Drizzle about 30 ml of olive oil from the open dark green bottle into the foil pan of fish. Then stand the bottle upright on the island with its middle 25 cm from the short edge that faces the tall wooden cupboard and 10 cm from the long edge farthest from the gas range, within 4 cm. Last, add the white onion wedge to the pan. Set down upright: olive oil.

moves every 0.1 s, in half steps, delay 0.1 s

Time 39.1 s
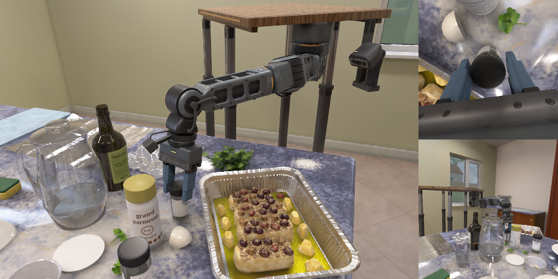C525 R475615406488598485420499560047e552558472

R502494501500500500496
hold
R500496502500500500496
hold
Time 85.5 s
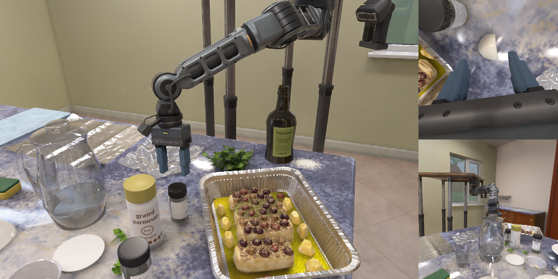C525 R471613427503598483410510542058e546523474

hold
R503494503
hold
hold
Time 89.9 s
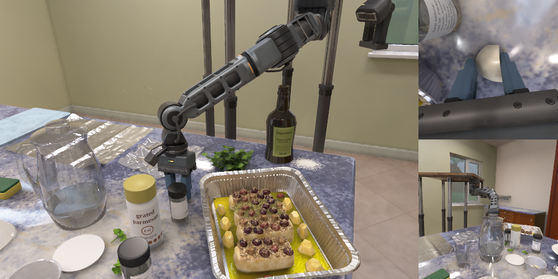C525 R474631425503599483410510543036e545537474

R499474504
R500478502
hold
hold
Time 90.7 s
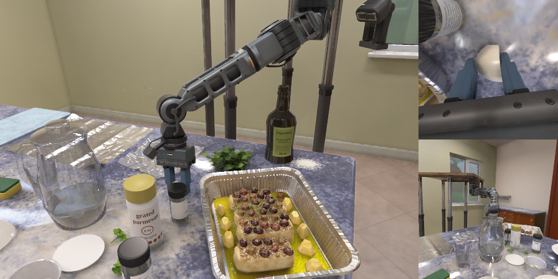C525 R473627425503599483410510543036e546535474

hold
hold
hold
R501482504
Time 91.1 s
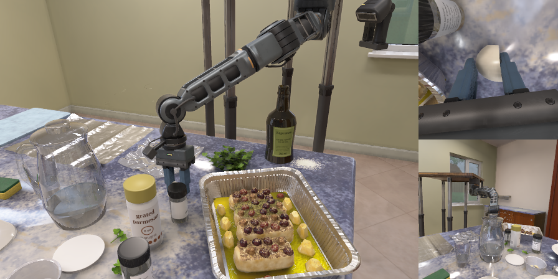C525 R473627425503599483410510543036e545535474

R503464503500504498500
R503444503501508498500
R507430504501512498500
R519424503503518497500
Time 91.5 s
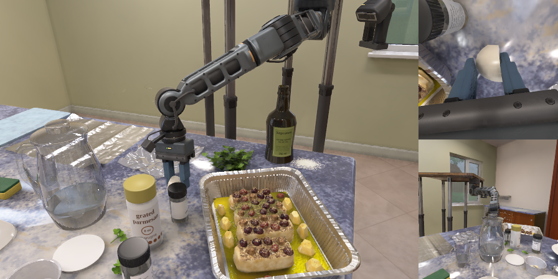C525 R473619425504599484412511547036e548528473

R535428499505522495500
R555450497504528493500
R574474492504532493500
R584490489504532493500
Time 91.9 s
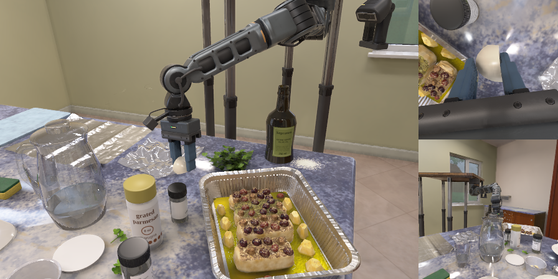C525 R483607424505599486423513563036e559519468

R586496491506534492500
R586498491506534492500
R588498488504532493500
R586498489504532493500
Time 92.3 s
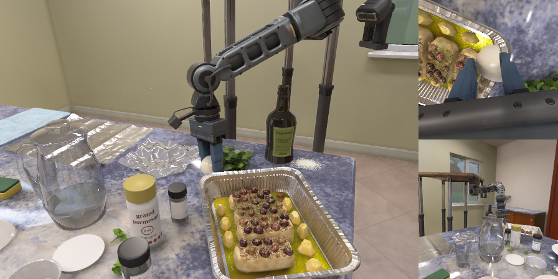C525 R502606422507599488443514581036e576515464

R588498488506534492500
R586500491506534492500
R584502491506532492500
R577506493504528493500e549490500
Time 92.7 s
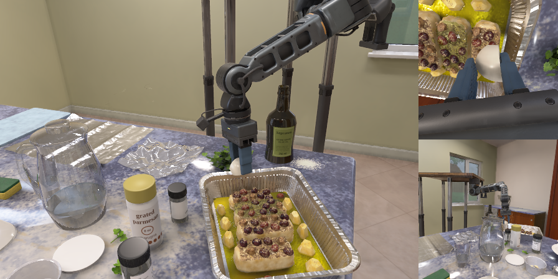C525 R521607419509599490466512593036e590513463

R569510497502524493500
R562514501502522493500
R556518502503518495500
R544516503503514497500
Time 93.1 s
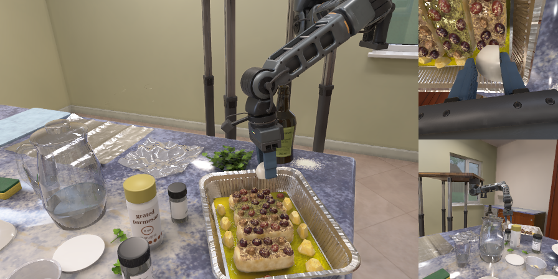C525 R536610418512599491485511598036e600513463

R530510503501510498500
R513504503
hold
hold
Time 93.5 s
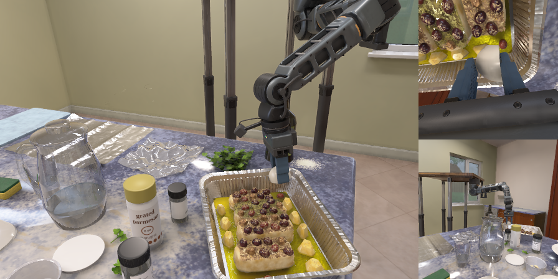C525 R541613418513599491491510599036e603513463

hold
hold
hold
hold
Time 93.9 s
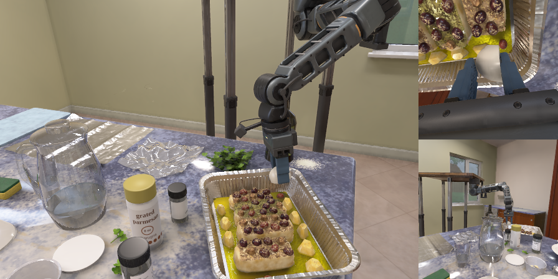C525 R541613418513599491491510599036e603513463

hold
R501508506
R505522511
R504530509
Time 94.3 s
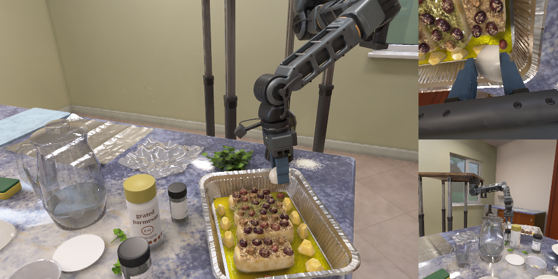C525 R541615418513599491491510599036e603514463

R503532505
R501530504
R500524502
R499512502
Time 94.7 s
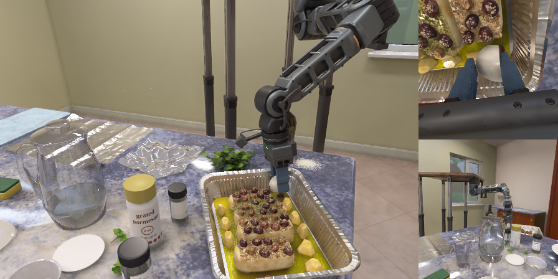C525 R542622419513599491491510599036e602519462

hold
hold
R500496502
hold
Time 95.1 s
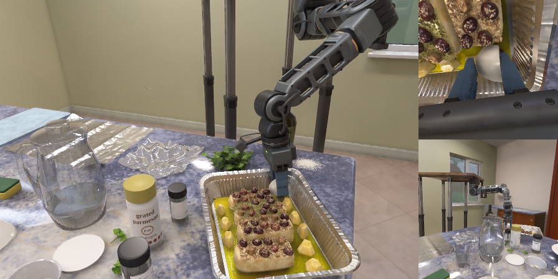C525 R542624419513599491491510599036e602519462

R500500502
R500506502
R500508502
R500508502
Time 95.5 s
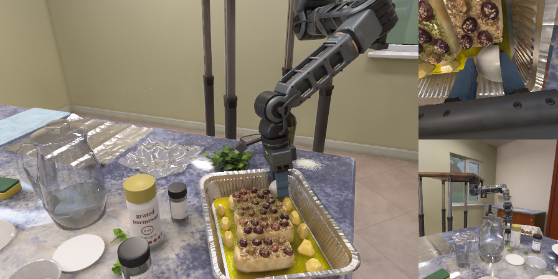C525 R542625419513599491491510599036e602520462

R499506502
R499506502
R500496502
hold
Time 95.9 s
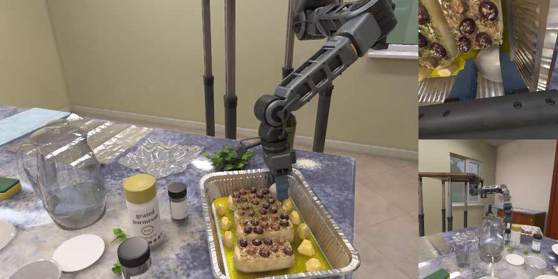C525 R542627419513599491491510599036e601521462

hold
hold
hold
hold
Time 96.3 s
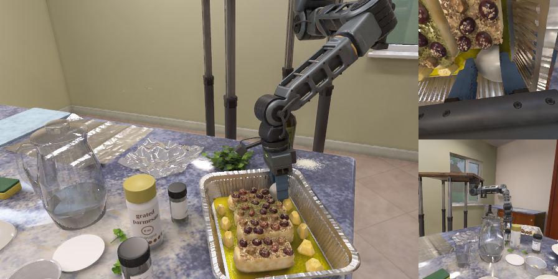C525 R542626419513599491491510599036e601521462

R500496502500500500508
hold
hold
R499496502
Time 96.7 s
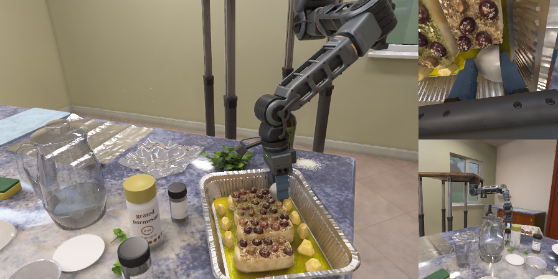C525 R542626419513599491491510599037e602521462

hold
hold
hold
hold
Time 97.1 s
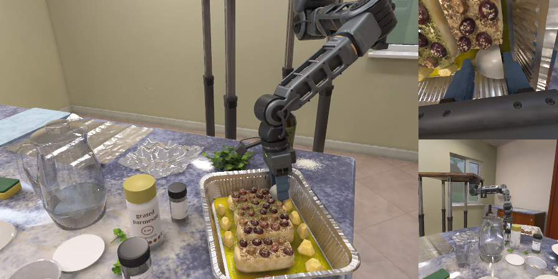C525 R542626419513599491491510599044e601521462

R500484502
R501468504
R499456504
R499448504500500500530
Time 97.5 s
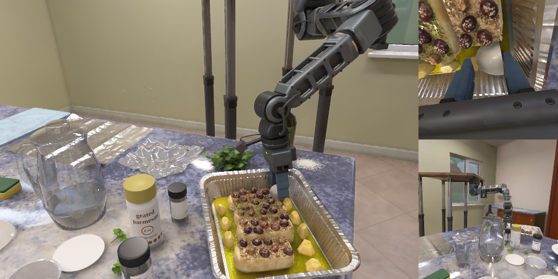C525 R542622420513599491491510599044e602518462

R499442504
R499438504
R499428504
R499418504
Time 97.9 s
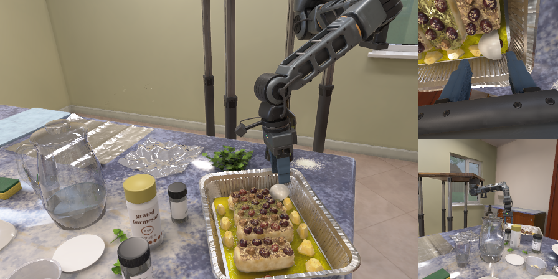C525 R541610420513599491491510599062e604509464

R497422503
R499434502e508474508
R499450504e514490505
R499466504e511500501
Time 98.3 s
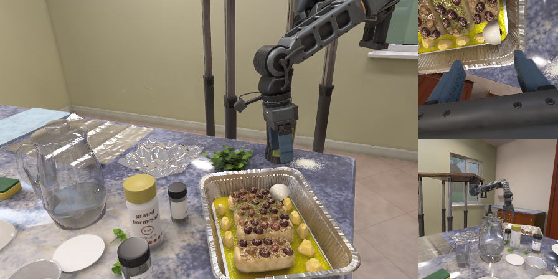C525 R541594420513599491491510599074e607503466

R500482502e504504499
Re502504500
hold
R499496502
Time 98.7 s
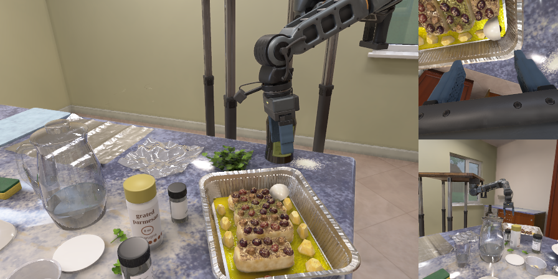C525 R541591420513599491491510599074e608503466

hold
hold
hold
hold
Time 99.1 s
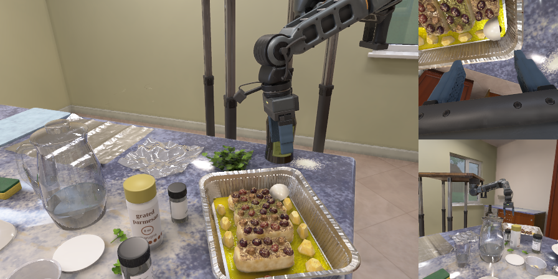C525 R541591420513599491491510599074e608503466

hold
hold
hold
hold
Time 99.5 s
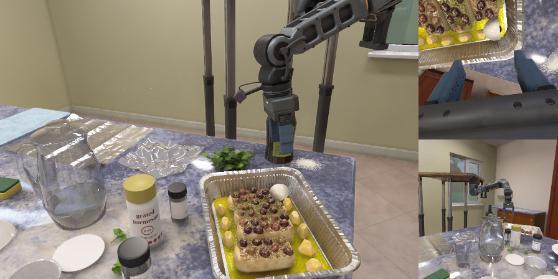C525 R541591420513599491491510599074e608503466

hold
hold
hold
hold
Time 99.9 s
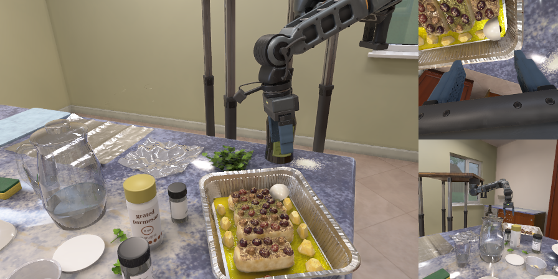C525 R541591420513599491491510599074e608503466

hold
hold
hold
hold
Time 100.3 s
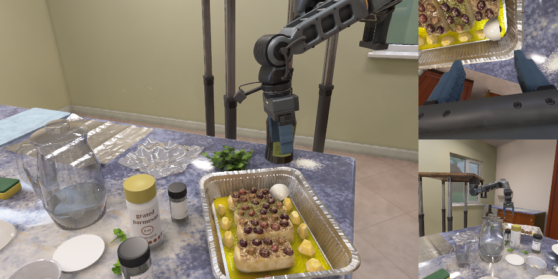C525 R541591420513599491491510599074e608503466

done
